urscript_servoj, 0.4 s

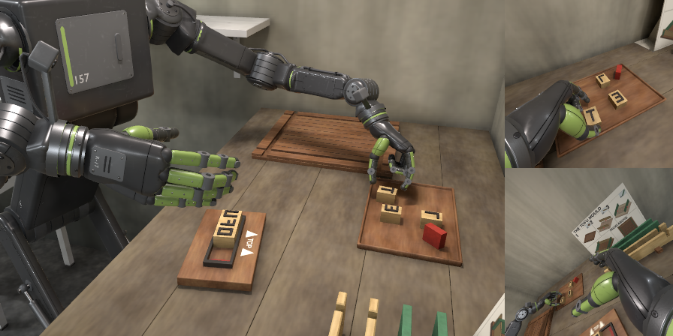R joints 30 38 -6 108 -101 58 -117, 536 -169 298, 10 97 -23, 99 -13 -11, 96, tips 15 -12 123, 21 106 124, 4 106 125, -13 107 122, -28 104 102. L joints 39 50 -35 73 70 -48 25, 606 355 53, 10 -47 -88, -97 -22 1, 34, tips 15 -13 125, 15 -80 125, 7 -44 74, -10 -40 66, -21 -39 59. Torso joints 436. Base. Camera 923 -562 538, -55 71 -44, 80 61 0
servoj([0.5199, 0.6688, -0.0996, 1.8818, -1.7674, 1.0208, -2.0367]) # right
rq_move(0) # right
set_thumb([0.015, -0.012, 0.123]) # right
set_index([0.021, 0.106, 0.124]) # right
set_middle([0.004, 0.106, 0.125]) # right
set_ring([-0.013, 0.107, 0.122]) # right
set_little([-0.028, 0.104, 0.102]) # right
servoj([0.6876, 0.8743, -0.6037, 1.2745, 1.2222, -0.8412, 0.4437]) # left
rq_move(165) # left
set_thumb([0.015, -0.013, 0.125]) # left
set_index([0.015, -0.080, 0.125]) # left
set_middle([0.007, -0.044, 0.074]) # left
set_ring([-0.010, -0.040, 0.066]) # left
set_little([-0.021, -0.039, 0.059]) # left
set_torso([0.436])
set_base([0.000, 0.000, 0.0000])

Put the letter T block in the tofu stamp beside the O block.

servoj([0.6660, 0.8538, -0.6055, 1.2416, 1.2243, -0.8058, 0.4136]) # left
set_thumb([0.015, -0.013, 0.124]) # left
set_middle([0.007, -0.044, 0.073]) # left
set_base([0.000, 0.000, 0.0001])
